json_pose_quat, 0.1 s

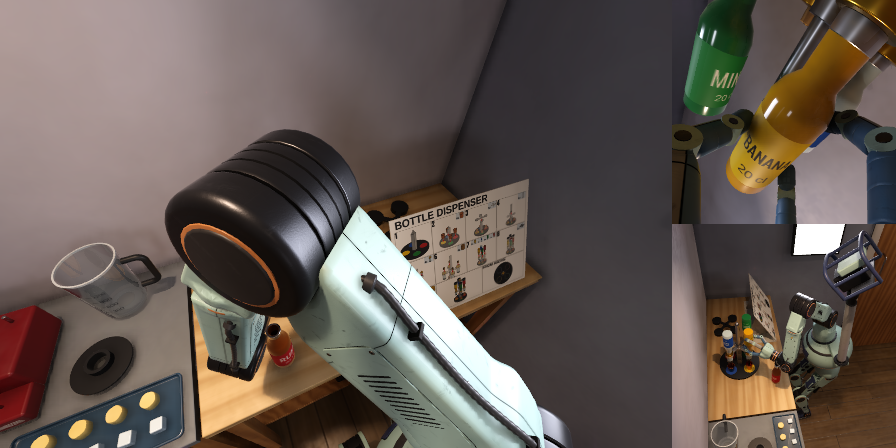R 442 117 288, 78 -60 17, 61 79 -2, 62, tips 0 -38 147, 33 23 147, -33 22 147. Base. Camera 45 179 712, 63 -26 -73, -39 -92 0
{"arm": {"position": [0.442, 0.117, 0.288], "rotation": [0.724, 0.201, 0.610, -0.253], "gripper": 0.062, "thumb": [0.000, -0.038, 0.147], "index": [0.033, 0.023, 0.147], "middle": [-0.033, 0.022, 0.147]}, "base": [0.000, 0.000, 0.000]}

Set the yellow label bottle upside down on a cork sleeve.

{"arm": {"rotation": [0.723, 0.200, 0.611, -0.253], "gripper": 0.048, "thumb": [0.000, -0.024, 0.143], "index": [0.032, 0.015, 0.145], "middle": [-0.032, 0.016, 0.145]}}
